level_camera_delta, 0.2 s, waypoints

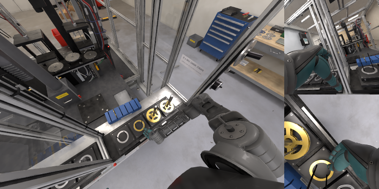R 29 882 182, -64 53 55, 39 85 -35, 17, tips 15 31 124, 21 63 126, 4 63 125, -13 62 121. L -141 707 -186, -33 74 59, 67 62 -41, 96, tips 15 12 123, 21 -106 124, 4 -106 125, -13 -107 122. Base. Camera 986, 0 85 53, 100 0 0

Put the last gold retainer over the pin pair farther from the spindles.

R505499496500500500499t500500500i500499500m500499500r500500500 Lm500500500 B500500500
